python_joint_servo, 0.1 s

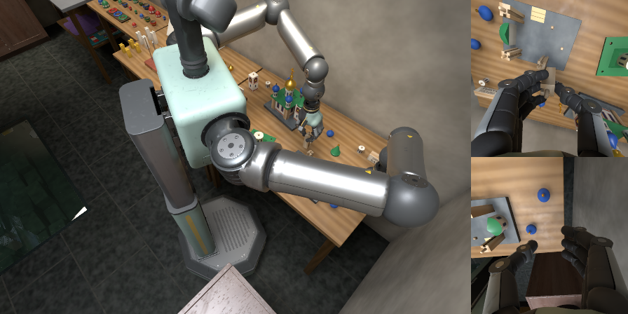R joints 106 49 -125 100 -65 6 -152, 524 -322 971, 0 0 -100, 36 -93 0, 39, tips 0 -29 145, 23 27 147, 0 28 147, -23 27 146. L joints 97 13 -106 106 -70 -2 125, 458 -16 995, 6 -8 -99, -53 85 -10, 17, tips 0 16 144, 23 -10 145, 0 -19 147, -23 -10 145. Torso joints 833. Base. Camera -33 -574 1865, 16 54 -82, 93 -36 -5
right.servo_j([1.842, 0.856, -2.186, 1.748, -1.133, 0.100, -2.654])
right.gripper.move(0.039)
right.move_thumb(0.000, -0.029, 0.145)
right.move_index(0.023, 0.027, 0.147)
right.move_middle(0.000, 0.028, 0.147)
right.move_ring(-0.023, 0.027, 0.146)
left.servo_j([1.687, 0.220, -1.847, 1.850, -1.222, -0.029, 2.177])
left.gripper.move(0.017)
left.move_thumb(0.000, 0.016, 0.144)
left.move_index(0.023, -0.010, 0.145)
left.move_middle(0.000, -0.019, 0.147)
left.move_ring(-0.023, -0.010, 0.145)
torso.move(0.833)
base.move(0.000, 0.000, 0.000)

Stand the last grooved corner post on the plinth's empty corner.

right.move_index(0.023, 0.027, 0.146)
right.move_ring(-0.023, 0.028, 0.146)
left.servo_j([1.654, 0.135, -1.834, 1.901, -1.224, -0.077, 2.229])
left.gripper.move(0.002)
left.move_thumb(0.000, 0.010, 0.142)
left.move_index(0.023, -0.011, 0.145)
left.move_middle(0.000, -0.010, 0.144)
left.move_ring(-0.023, -0.011, 0.145)
